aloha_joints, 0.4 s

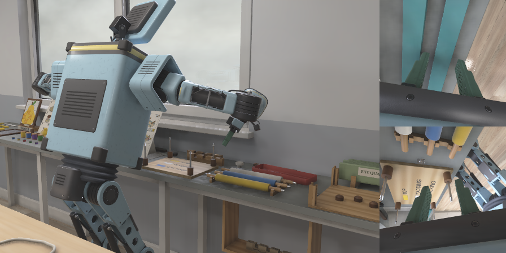R joints 64 74 -49 107 108 -87 -88, 378 -352 934, -21 46 -86, -90 -43 -1, 40. L joints 104 82 -123 117 -111 57 -51, 321 434 789, 0 0 -100, -100 3 0, 44. Torso joints 458. Base. Camera -1097 -1169 1274, 81 56 -16, 57 -82 1
[1.824, 1.438, -2.139, 2.044, -1.929, 0.997, -0.885, 0.40, 1.111, 1.297, -0.863, 1.859, 1.887, -1.520, -1.543, 0.37, 0.458, 0.000, 0.000, 0.000]

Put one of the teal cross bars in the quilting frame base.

[1.800, 1.418, -2.146, 2.024, -1.943, 0.967, -0.872, 0.40, 1.111, 1.297, -0.863, 1.859, 1.887, -1.520, -1.544, 0.37, 0.458, 0.000, 0.000, 0.000]
